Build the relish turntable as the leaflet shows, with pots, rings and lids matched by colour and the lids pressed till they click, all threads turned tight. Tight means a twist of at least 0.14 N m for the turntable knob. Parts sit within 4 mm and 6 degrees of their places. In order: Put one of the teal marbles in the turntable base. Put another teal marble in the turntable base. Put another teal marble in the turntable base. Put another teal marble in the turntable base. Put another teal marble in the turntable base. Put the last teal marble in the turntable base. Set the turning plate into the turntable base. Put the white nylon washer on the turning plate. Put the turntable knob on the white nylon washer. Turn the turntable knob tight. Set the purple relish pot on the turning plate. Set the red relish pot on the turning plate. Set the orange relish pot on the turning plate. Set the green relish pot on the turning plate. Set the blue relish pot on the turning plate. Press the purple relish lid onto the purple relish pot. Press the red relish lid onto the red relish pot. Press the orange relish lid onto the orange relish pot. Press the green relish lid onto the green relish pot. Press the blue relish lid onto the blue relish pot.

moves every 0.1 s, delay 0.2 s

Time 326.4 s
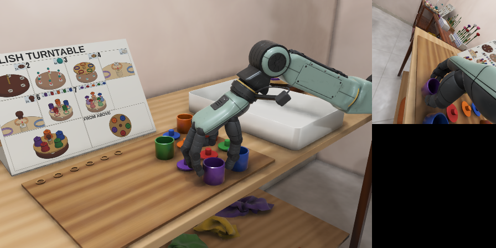C522 R513599429500600500403500477049t519523649i531591650m508591650r486548580e620569460

Rt501507499i499498500m500498499r500500498
Rt501513497i499497499m500497498r500500496
R500499500t501514497i500495499m500495498
R500497500t501513497i499493498m500493498r500500496
R500493500t500512498r500500497
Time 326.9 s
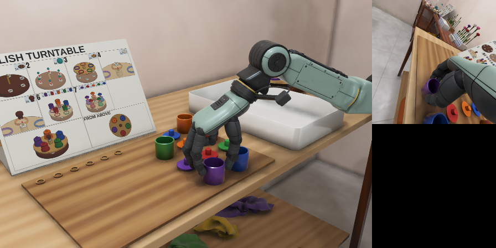C522 R513599429500600500403500477044t520526648i531588650m508589650r486548577e620569460

R500488500i499492499r500500497
R500485500r500501497
R500487500
R500491500t501513498i499494499r500501497
R500495500
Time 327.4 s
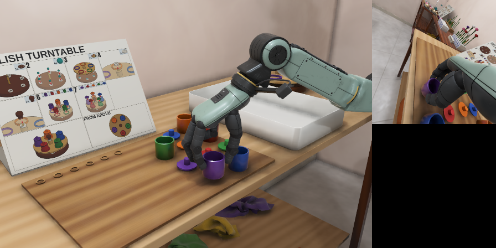C522 R513594429500600500403500477043t519525648i531587650m508588650r486549572e618568460

Rr500501497
hold
hold
R502495505r500502499
R505490511500502500500
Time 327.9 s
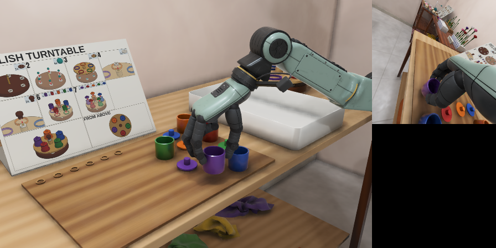C522 R513592429500600500403500477043t519525648i531587650m508588650r486550568e618568460

R509482520500505500500
R513475529500507500500
R516473536500508500500
R518474540500509499500
R519478544500510499500
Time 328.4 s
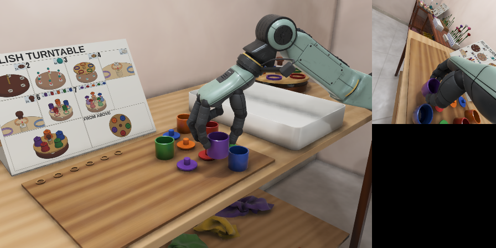C522 R517583440499600500401499485043t519525648i531587650m508588650r486552567e620569463

R519483546500511499500
R521489548501512499500
R521494549501512499500
R521498549501511499500
R522500549501511499500
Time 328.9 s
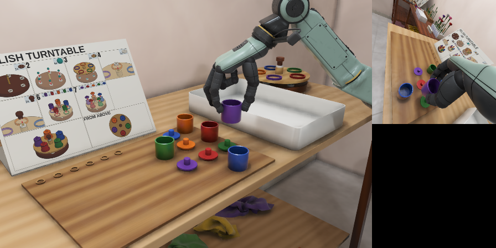C522 R528573465499600499400499505043t519525648i531587650m508588650r486552567e626571468

R522500549501512499500
R521500549501512499500
R521501549501512499500
R521502549501512499500
R521501549501512500500
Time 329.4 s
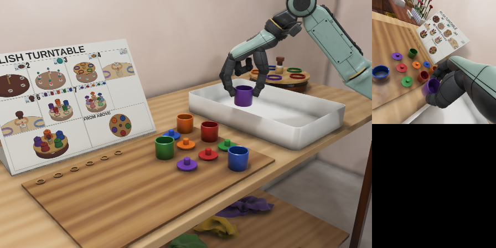C522 R539573492500600499404500527043t519525648i531587650m508588650r486552567e633572473

R522501549501511500500
R522502549501511499500
R521502549501512499500
R521502549501512500500
R521503549501512500500
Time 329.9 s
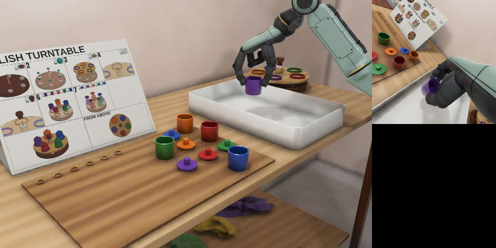C522 R551574519500600499412500547043t519525648i531587650m508588650r486552567e636572477

R522503549501512499500
R521503549501512499500
R521504549501512500500
R521504549501512500500
R521503549501511499500
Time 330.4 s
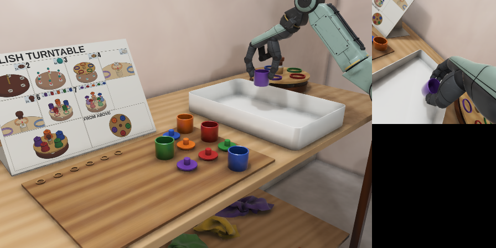C522 R562576546500600499424500565043t519525648i531587650m508588650r486552567e636571483

R521503549501511499500
R521503550501512500500
R521504549501512500500
R521504549501512499500
R521503549501512499500
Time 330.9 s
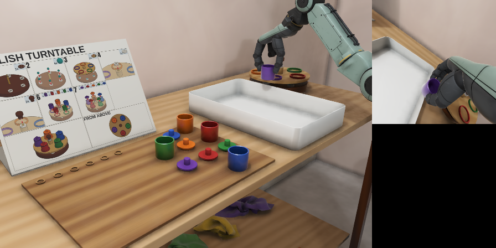C522 R574578573500600499440500580043t519525648i531587650m508588650r486552567e634569494

R520503546501511500500
R518503540501510500500
R513501529501507500500
R507500518501504500500
R503500509
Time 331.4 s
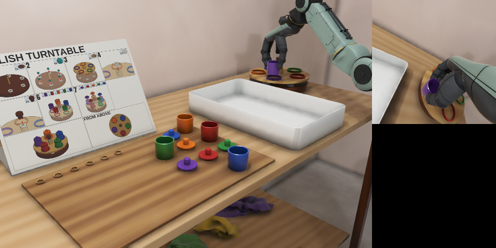C522 R584579597500600499457501590043t519525648i531587650m508588650r486552567e633565506

R501500503501501499500t502513498i500494499m499493499
hold
R500500500501500500500
hold
hold
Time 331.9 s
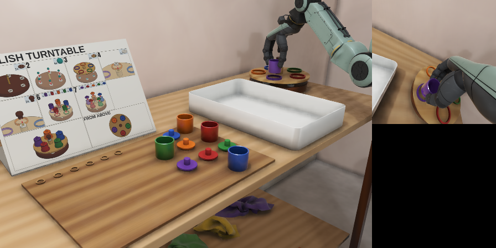C522 R586580601500600500460501592043t520525649i531587650m508588650r486552567e633564507

hold
R500504500
R500509500
R500511500
R500511500
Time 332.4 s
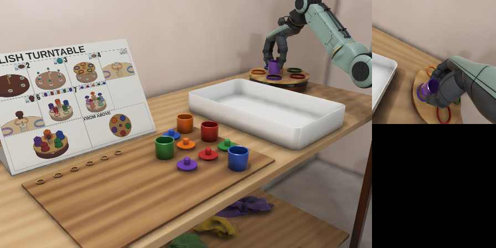C522 R586582601500600500460500592043t520525649i531587650m508588650r486552567e633565506

R500510500
R500507500
hold
R500501499
hold
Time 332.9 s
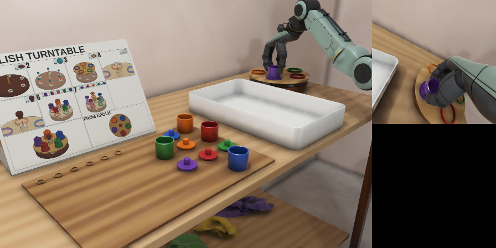C522 R586586601500600500460500592043t520525649i531587650m508588650r486552567e634565504

hold
hold
Rt500510498i500495499m500495499
Rt500504500i500498500m500498500
Rt500499500i500501500m500501500
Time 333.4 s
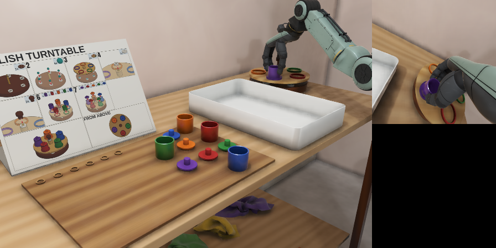C522 R586586601500600500460500592043t520525649i531587650m508588650r486552567e634566504

hold
Ri500501500m500501500
Rt500499500i500501500m500501500
Rt500497500i500503500m500503500
Rt500495500i500505500m500505500r500499503
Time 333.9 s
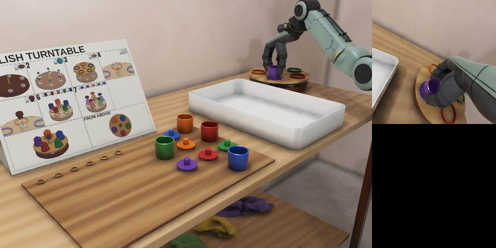C522 R586586601500600500460500592046t520524649i531588650m508590650r486552567e634566504

Rt500497500m500503500r500499506
Ri499502500m500501500r500499506
Rr500499506
Rr500498505
Rr500498505
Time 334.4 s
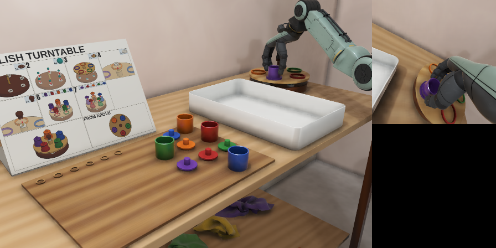C522 R586586601500600500460500592055t520520649i531593650m508594650r486551574e634566504

hold
hold
R500493500r500500501
R500486499t500498500i500501500m500501500
R496478492500498500500t500497500i500503500m500503500
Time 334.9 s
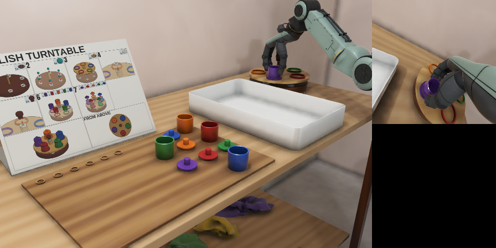C522 R586585601500600500460500592055t520520649i530593650m508594650r487549579e634565504

R489475483500496500500t500497500
R481483471500492500500
R474495460499489500500
R472501455499488500500
R471500455499488500500
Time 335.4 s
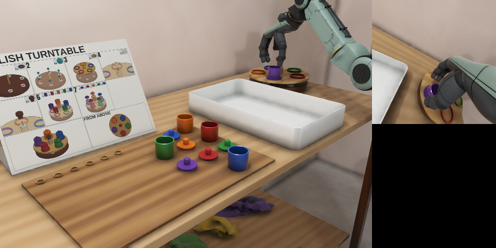C522 R580576591500600501452499588060t519517649i530596650m508596650r487549580e632565504

R471501455499488500500
R471501455499488500500
R471501454499488500500
R472500455499488500500
R472501455499488501500
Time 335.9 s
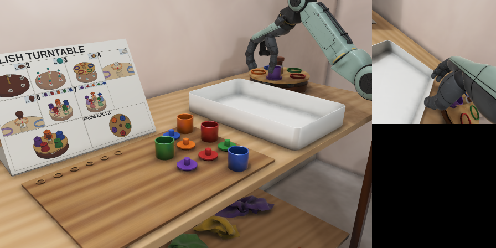C522 R562576563500600501432500573061t519517649i530596650m508596650r487549580e631569491

R471503455499488501500
R471504455499488500500
R471505456499488500500
R471507456499488501500
R472509456499488501500
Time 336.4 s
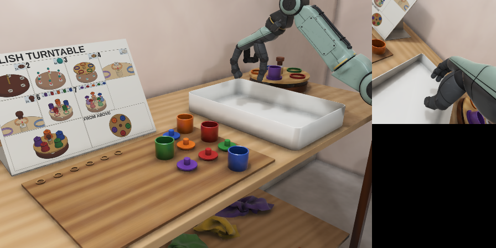C522 R547578538501600501417500555061t519517649i530596650m508596650r487549580e630570483

R473510455499489500500
R472510456499489500500
R471509456499488501500
R472510456499488501500
R472510456500488501500
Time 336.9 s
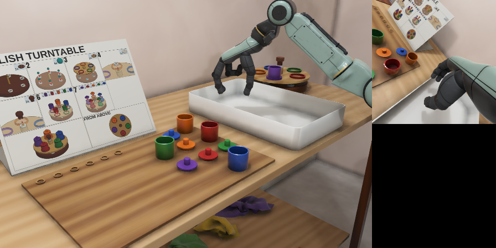C522 R533582516501600500407501538061t519517649i530596650m508596650r487549580e628571478

R472510457500489501500
R473509459499489501500
R477508464499490501500
R483506474499493501500
R490504485499496500500
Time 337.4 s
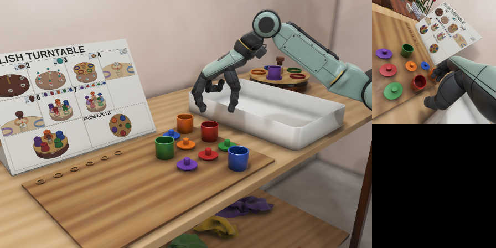C522 R517588490500600501401500515061t519517649i530596650m508596650r487549580e622570474

R495501494
R498500498
R500500500500500501500
R500500500
hold
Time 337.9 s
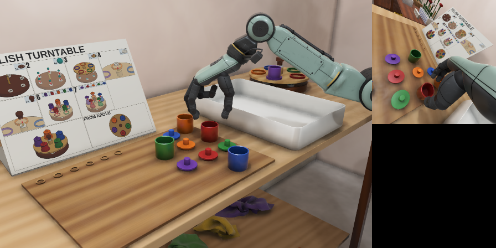C522 R514589486500600500401500512061t519517649i530596650m508596650r487549580e621569473

hold
hold
R500503500
R500508500
R500514500
R500517500
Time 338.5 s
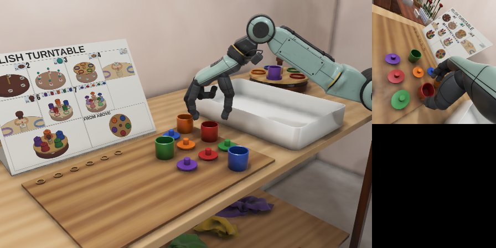C522 R514590486500600500401500512061t519517649i530596650m508596650r487549580e621569473

R501516500
R501512500
R500508501
R500506500
R500503500
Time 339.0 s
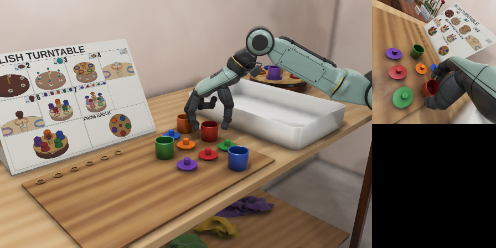C522 R514598486500600500401500512061t519517649i530596650m508596650r487549580e624570472

R500501500
hold
Rt500504500i500497500m500496500
Rt500508500i500493500m500492500
Rt500511500i500490500m500490500
Rt500510500i500489500m501494500
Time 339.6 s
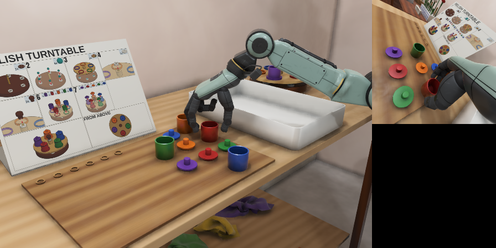C522 R514599486500600500401500512057t520518649i530594650m508594650r487549580e624570472

Rt500498500i500494500
Rt500502499i500498499m500497499
Rt501509498i499497499m500495498r500500497
Rt502515498i499496499m499495498r500500496
R500498500
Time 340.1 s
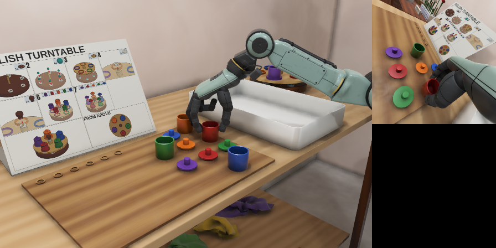C522 R514599486500600500401500512045t519523649i531586650m508587650r487549579e624570472

R500495500t501514498i500493499m500493499r500500497
R500490500m500493498r500500497
R500486500r500500497
R500486500r500501497
R499489500r500501497
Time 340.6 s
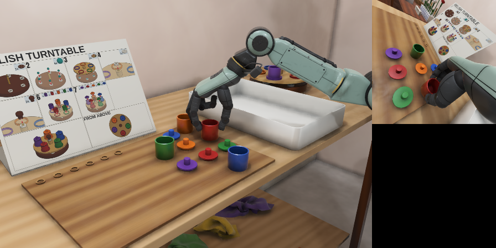C522 R514596486500600500401500512043t520525649i531587650m508587650r487549574e623570473

R500493500
Rr500501497
hold
hold
R504496505500501500500r500501499
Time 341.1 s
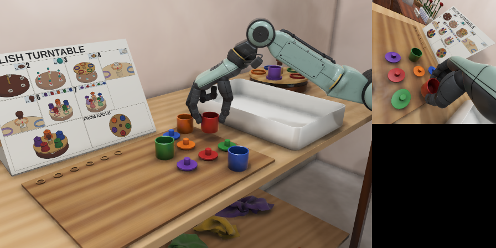C522 R514592486500600500401500512043t520525649i531587650m508587650r486550569e622570473

R508492511500503500500
R516486519500505500500
R523481527500508500500
R527477533500510500500
R529475536500511499500
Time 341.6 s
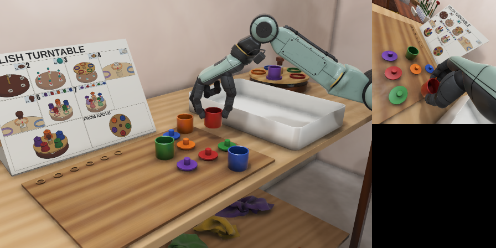C522 R519588492500600500402500517043t520525649i531587650m508587650r486551568e625570474

R531477537500511499500
R532481538500511499500
R533485540500512499500
R533489541500512499500
R533494541500512499500
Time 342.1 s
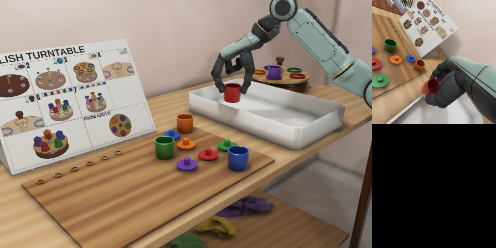C522 R536576513499600500407499538043t520525649i531587650m508587650r486551568e629571478

R534497542501512499500
R534498542501512499500
R534500541501513499500
R534500542501513499500
R534500542500513499500
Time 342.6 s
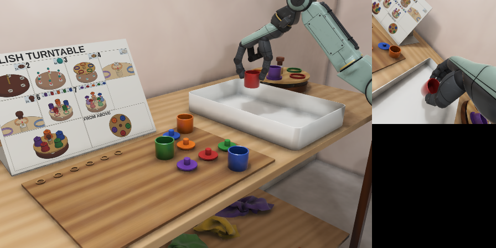C522 R554573535499600499418500558043t520525649i531587650m508587650r486551568e634571482

R534500542500513499500
R535500542501512499500
R535501542501512499500
R534503542501513499500
R534504542501513500500
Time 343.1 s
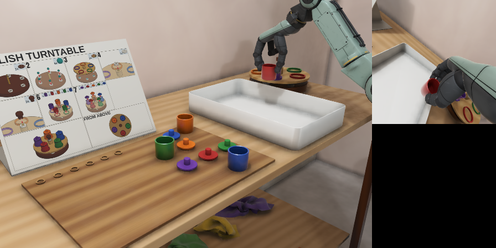C522 R573573559500600499434500575043t520525649i531587650m508587650r486551568e636571487

R534505541501512500500
R534506541501512499500
R533506542501513499500
R534506542501513499500
R534506541501512499500
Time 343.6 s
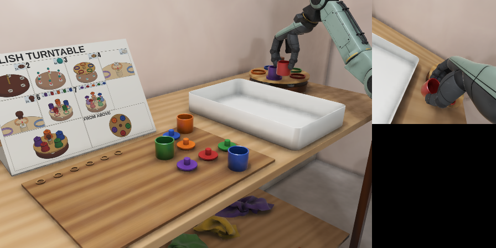C522 R592576582500600499454500589043t520525649i531587650m508587650r486551568e639569495

R532505539501512500500
R528504535501511500500
R520503525501507499500
R512502515501504499500
R505501507501503500500
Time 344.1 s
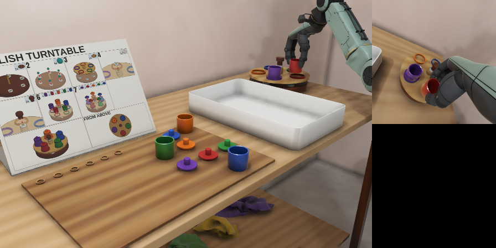C522 R607579601499600499472501596043t520525649i531587650m508587650r486551568e640567503

R501500503
R500499501
hold
hold
hold
hold
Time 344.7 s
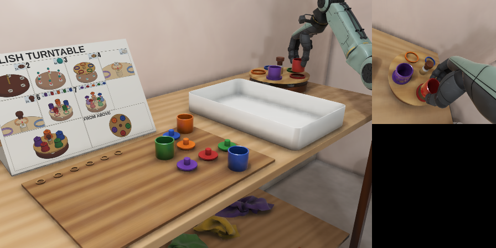C522 R610580605500600500477500597043t520525649i531587650m508587650r486551568e641566505

R501504500
R501509500
R501511500
R500511499i498493499m501494499
R500510499
R500507500
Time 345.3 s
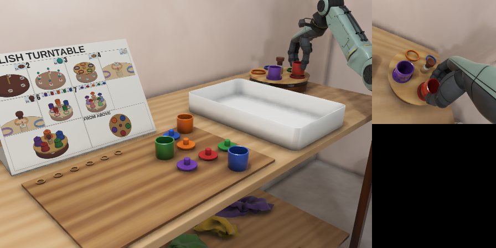C522 R611583605500600500477500597043t520525649i531587650m508587650r486551568e641567504

hold
R500501500
hold
hold
hold
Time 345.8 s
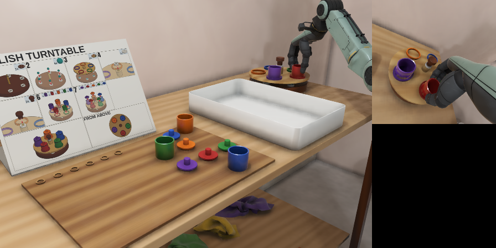C522 R611586605500600500477500597043t520525649i531587650m509587650r486551568e641567502

hold
R500500500t501512497i499493498
Rt500506499i500497499m500497499
Rt500500501i500501500m500501500
Rt500500501
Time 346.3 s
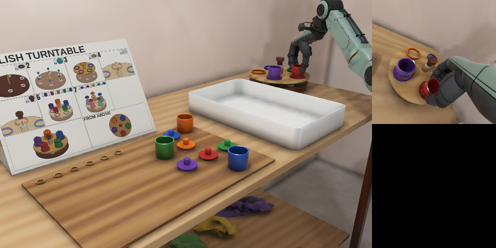C522 R611586605500600500477500597043t520524648i531587650m509587650r486551568e641567502

Rt500499500i500501500m500501500
Ri500501500m500501500
Rt500499499i500502500m500502500
Rt500495500i500506500m500506500r500499501
Rt500496500i500504500m500504500r500498506
